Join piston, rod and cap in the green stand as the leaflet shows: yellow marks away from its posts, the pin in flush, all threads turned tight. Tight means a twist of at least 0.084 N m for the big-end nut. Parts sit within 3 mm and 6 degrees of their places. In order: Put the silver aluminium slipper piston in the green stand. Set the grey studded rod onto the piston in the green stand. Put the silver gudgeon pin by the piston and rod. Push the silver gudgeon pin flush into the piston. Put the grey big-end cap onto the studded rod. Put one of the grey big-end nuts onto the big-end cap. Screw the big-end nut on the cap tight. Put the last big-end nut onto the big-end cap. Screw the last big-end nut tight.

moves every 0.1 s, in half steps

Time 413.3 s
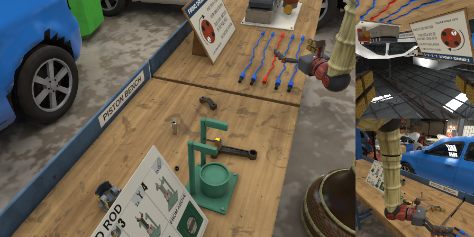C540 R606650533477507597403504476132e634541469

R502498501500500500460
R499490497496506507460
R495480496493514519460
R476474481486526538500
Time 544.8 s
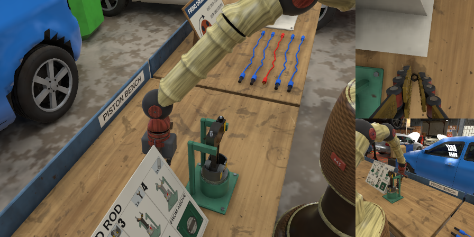C540 R476689403495598483403500525011e561552422

R507386499501486498500
R510378498501482498500
R513378497501480498500
R517380497501476498500
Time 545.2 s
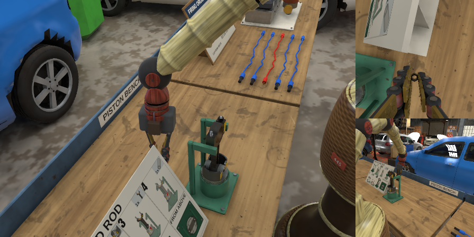C540 R478665403497599483401499514011e568537422

R520380496501472498500
R527382495499470497500
R531382495499466497500
R538382494501460498500
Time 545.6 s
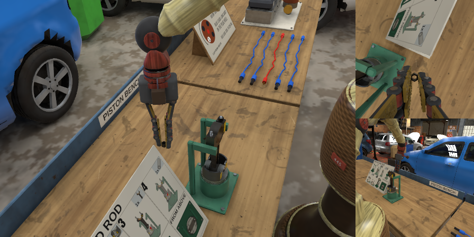C540 R483640402501599483400499491011e577524423

R548386493501454498500
R558392491501446498500
R568402489499436497500
R583428485499422497500
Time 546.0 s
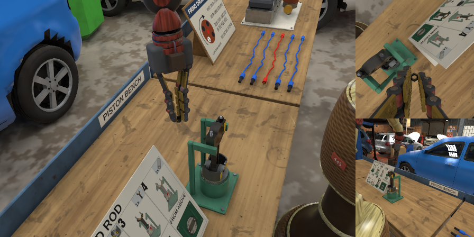C540 R494617400507599485411499454011e589512422

R592458485501412498500
R585510486501410498500
R566554488502418496500
R537566494502442496500
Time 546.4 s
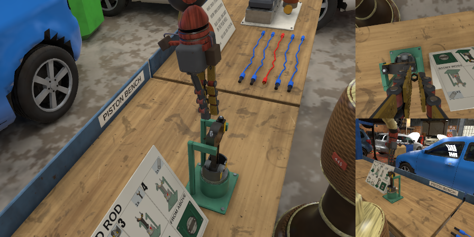C540 R510615397514599491450499413011e596507419

R513548500500470500500
R505520503497488501500
R507502504
R505494503500500500500
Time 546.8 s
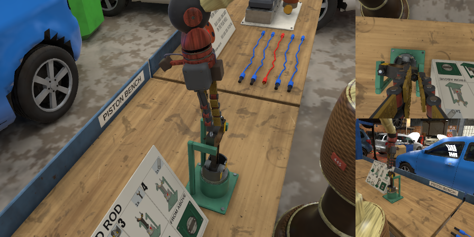C540 R513625397516598494470500405011e595508418

hold
hold
hold
hold
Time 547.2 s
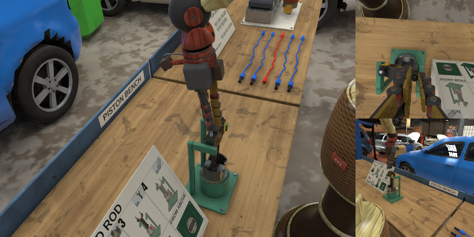C540 R513625397517598495470500405011e595509418

hold
R503498504
R501498503
hold
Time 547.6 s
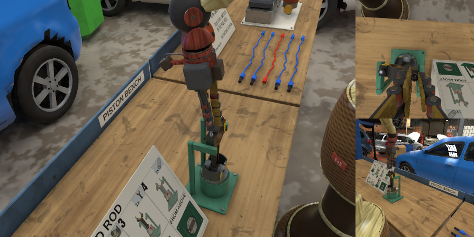C540 R513625397517598495470500405011e595509418

hold
hold
R503498504
R503504504500504500500
R502508505500508500500
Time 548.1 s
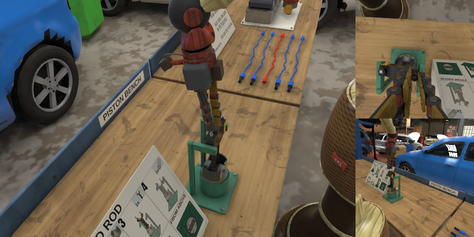C540 R513625397517598495468500405011e595509418

R500508504499508502500
R501506503
R501506503500502500500
R502506501
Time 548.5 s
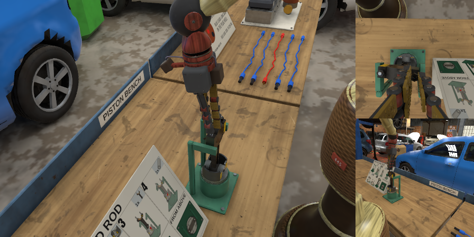C540 R513628398516599494465500406011e594509419

R502508501
R502508501
R504508502
R504504502
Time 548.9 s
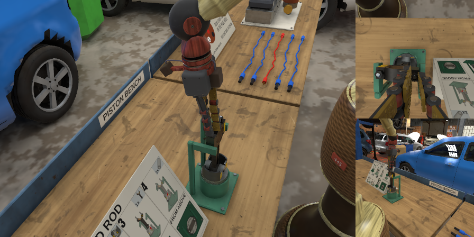C540 R513630398516598494465500406011e593510418

hold
hold
hold
R502500501500500500510
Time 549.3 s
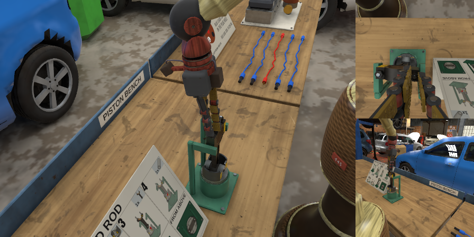C540 R513630397516599494465500406011e593510418

R504498502502500501500
R504498502512498504500
R503498499523496507500
R501502498530496508500
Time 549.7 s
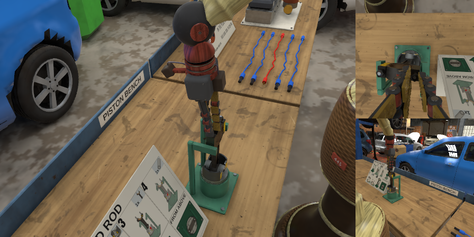C540 R513630397513599505466510406016e594510416

R499502497528496507493
R499500497520498505489
hold
hold
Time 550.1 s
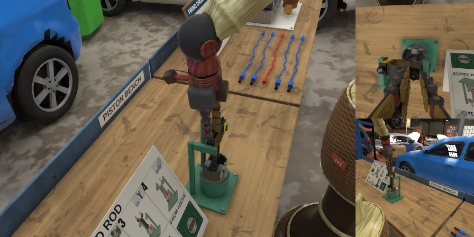C540 R512631397510598517467520408015e595511411

R502496505500500500500
hold
hold
R502496501
hold
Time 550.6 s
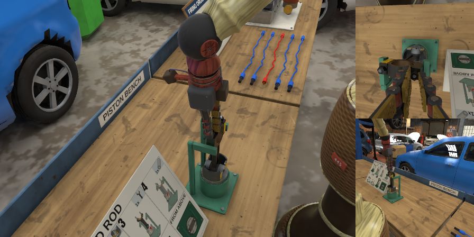C540 R512631397510598517467520408013e595511411

hold
R501496503505544509500
R503496504508588515500
R505496504511604519500
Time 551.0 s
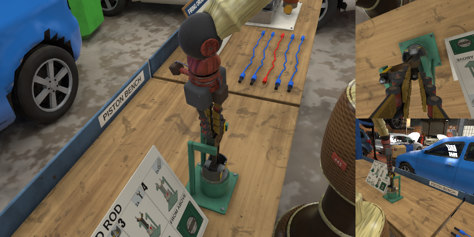C540 R512631397509598517439519423013e595511412

R505496503511606519500
R505498503511606519500
R505498503509606518500
R506498501509606518500
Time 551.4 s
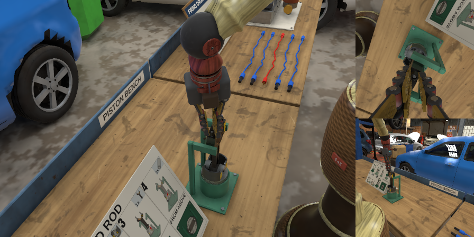C540 R513630397509598517400509502012e595510412

R504498500509606518500
R504498500511606519500
R504498500511606519500
R504498500510606521500
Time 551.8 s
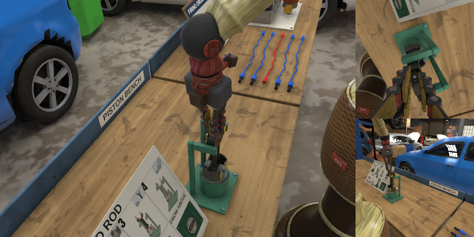C540 R514631397510598518432494573012e596511411

R503496499510606521500
R503496499510606521500
R501498498510606521500
R501498498510606521500
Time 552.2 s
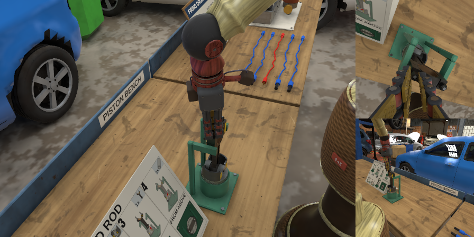C540 R514631397510598517495483598013e596511411

R501498498511606519500
R499498497511606519500
R499498497511606519500
R498498499510606521500
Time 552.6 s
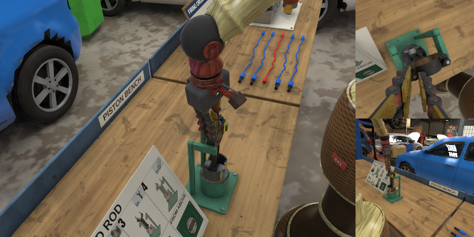C540 R514631396510598518576481562013e596511411

R498498499510606521500
R498498499510606521500
R498498499508606520500
R498498499508606520500
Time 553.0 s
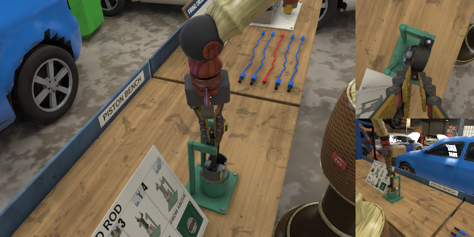C540 R513631396510598517599492487012e595512411

R497496501509602518510
R499496502510590516508
R499496502506572514500
R500496500503542508500
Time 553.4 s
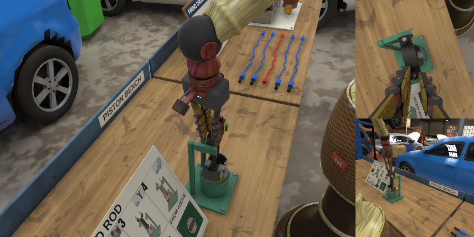C540 R512631396510598517574504433017e595512411

R503496504501514503500
R503498504
hold
hold
hold
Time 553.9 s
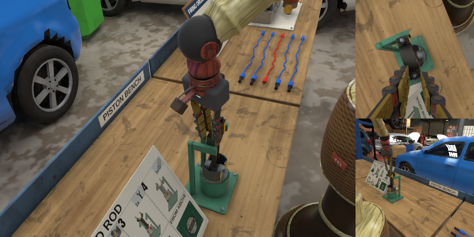C540 R513631396510598517572505431021e595512411

R504496502496454494500
R505494503492408485500
R505494503489392481500
R505496503490390479500
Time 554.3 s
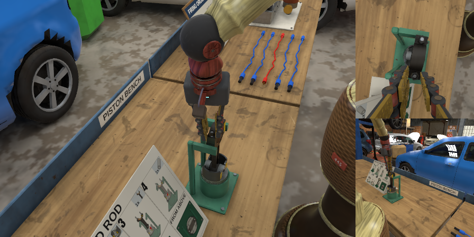C540 R513631396509598518599493488021e596512411

R505496503490390479500
R505496503490390479500
R505496504489390481500
R505496504489390481500
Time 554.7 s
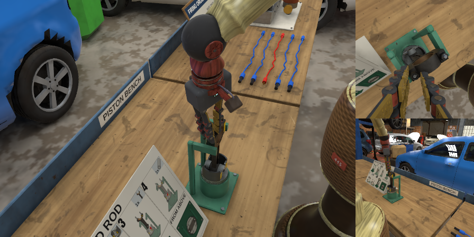C540 R514631396509598518574482565021e596511411

R505494504490390479500
R504494506490390479500
R502496505490390479500
R502498505490390479500
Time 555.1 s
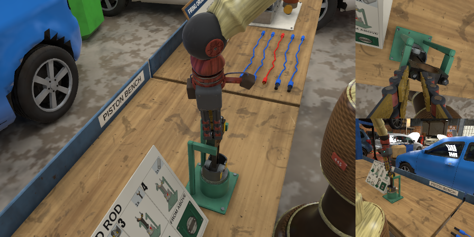C540 R514630396509598518499482598021e596510411

R502498505490390479500
R499496506490390479500
R499496506489390481500
R500496504489390481500
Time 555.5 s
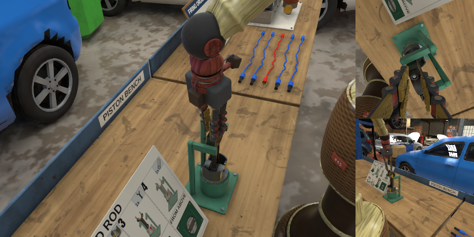C540 R514630397509598518425495566021e596510412

R500496504490390479500
R498498504490390479500
R498498504489390481500
R499498502489390481500
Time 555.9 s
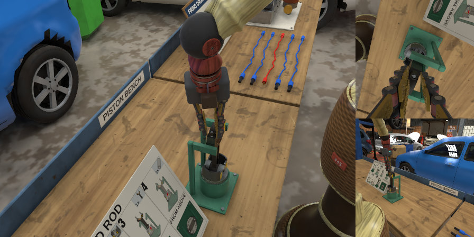C540 R513630397509598518401511489021e595510412

R499498502490390479500
R500498500490390479500
R500498500489390481500
R500498500489394481488
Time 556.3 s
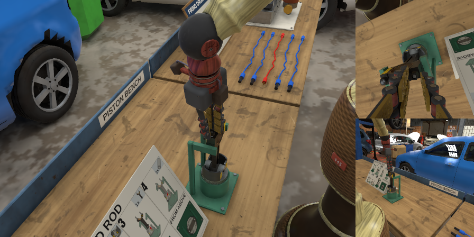C540 R513631397509598518444520420021e595510411

R500498500490406484500
R500498500493426488500
R502498501496458494500
R504498502499484497500
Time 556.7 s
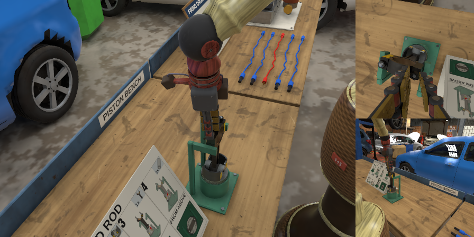C540 R512631397509598518486519403014e594510411

hold
hold
R501496503
hold
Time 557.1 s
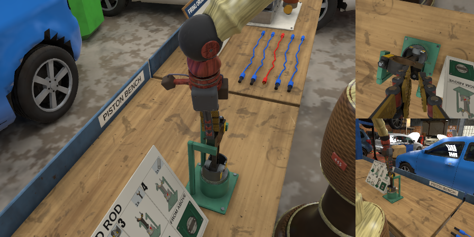C540 R512631397509598518487519403013e594510411

R501496503500502500492
hold
R503496504500500500500
hold
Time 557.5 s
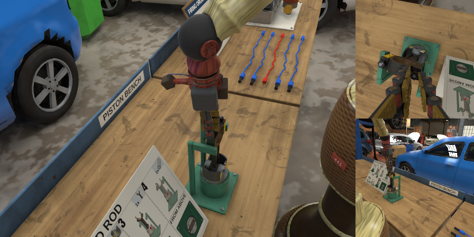C540 R512631397509598517486518403013e594510411

R503496504502506501500
R503496504505542507500
R503496504508582515500
R503496504509598518500
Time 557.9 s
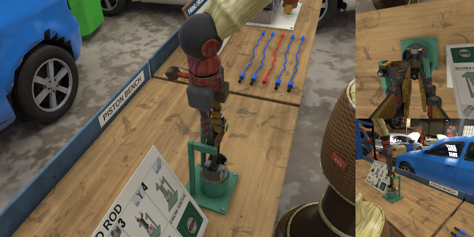C540 R513631397509598517448519417013e595510411

R505496504510600516500
R505496504512602517500
R505496504512602517500
R505498503511602519500
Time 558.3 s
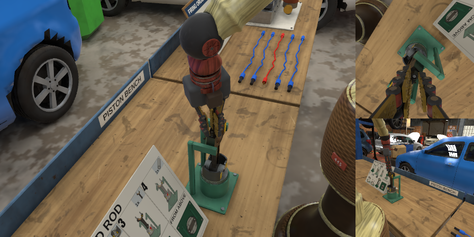C540 R513631398509598518403513478012e595510412

R505498503509602518500
R506498501509602518500
R504498500509602518500
R504498500509602518500
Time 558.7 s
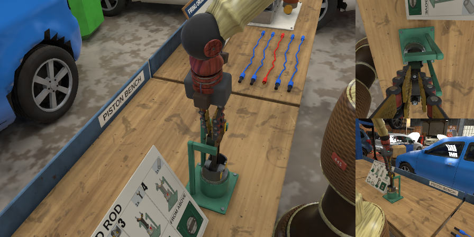C540 R514631397510598518415499552012e596510411

R503498499509602518500
R503498499508602520500
R503498499510602521500
R501496498510602521500
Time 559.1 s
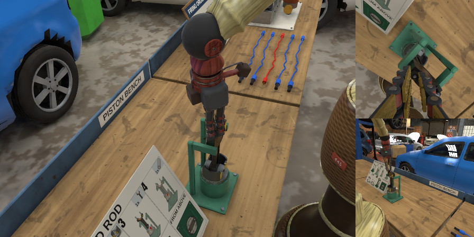C540 R514631397510598517475486596012e596510412

R501498498511602519500
R500498500511602519500
R500498500511602519500
R500498500511602519500
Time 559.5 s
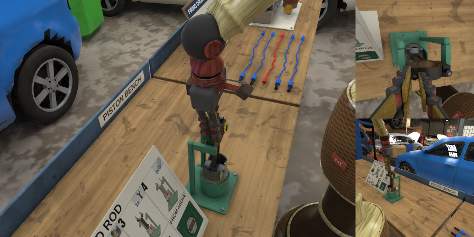C540 R514631396510598517550480584013e596511411

R500498500511602519500
R500496500511602519500
R500496500511602519500
R499496502509602518500
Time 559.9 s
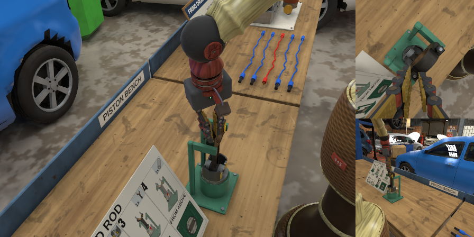C540 R514631396509598518593485533013e596511411

R499496502509602518500
R499496502509602518500
R499496502509598518510
R498496504508586515509
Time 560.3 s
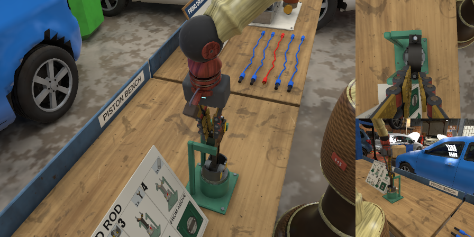C540 R513631396510598517587500452012e595512411

R498498504507570512500
R501498503505540509500
hold
hold
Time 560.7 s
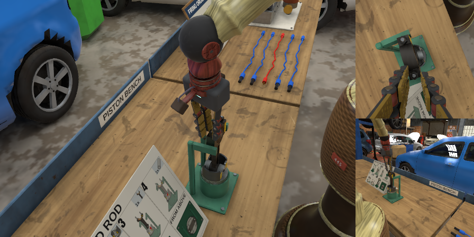C540 R513631396509598518573505431021e595512411

R501496503500500500500
hold
R501498503
hold
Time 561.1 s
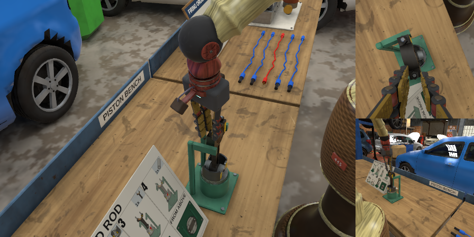C540 R513631396510598518573505431021e595512411

hold
hold
R504496502495454491500
R504496500491408482500
R506496501489390481500
